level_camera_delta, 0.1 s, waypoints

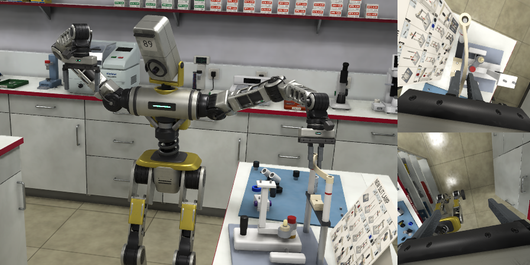R -432 363 1806, 0 100 0, -99 0 16, 110. L 403 528 1486, 0 97 -26, -100 0 2, 16. Base. Camera 846, 1 28 96, 100 -4 0

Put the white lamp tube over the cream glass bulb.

R500500500 L500493500500500501499 B499500500
